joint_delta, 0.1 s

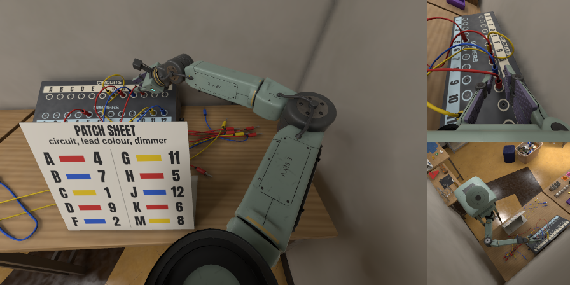R joints 42 102 -85 100 -75 29 -33, 839 268 997, 46 77 -45, 85 -24 46, 22. Torso joints 583. Base. Head -2 47. Camera 236 -3 1312, 68 -2 -73, -3 -100 0

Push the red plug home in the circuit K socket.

R499513506505501501516501 B500500500
